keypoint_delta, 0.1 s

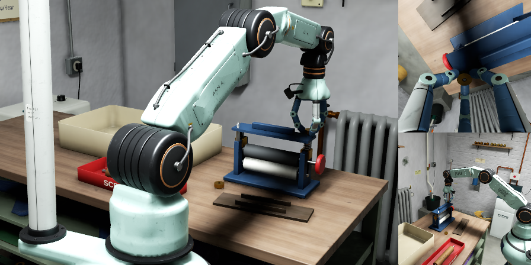R 311 458 1477, 0 100 -1, -7 1 100, 24, tips 0 -20 146, 17 9 146, -17 11 146. Base. Camera 638, 0 30 95, 100 0 0

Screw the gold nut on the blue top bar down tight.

R500499499485500518515500484t500512495i485493493m514490493 B500500500
